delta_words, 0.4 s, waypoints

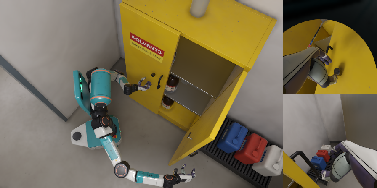R 372 1606 117, 39 58 71, 88 0 -48, 53, tips 15 14 122, 21 81 123, 4 82 123, -12 82 120, -28 83 106. L 68 1611 832, 56 0 83, -51 -79 35, 43, tips 15 -19 122, 21 -76 123, 4 -76 123, -13 -77 120, -28 -79 107. Camera 2613, 1 92 40, 100 -1 0

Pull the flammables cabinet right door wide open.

R left 23 near 14 tipaway 1 cw 4 open 7t500497500i500503500m500504500r500504500l500503499 L right 1 tipaway 0t500500500i500499499m500501500r500500500l500501500
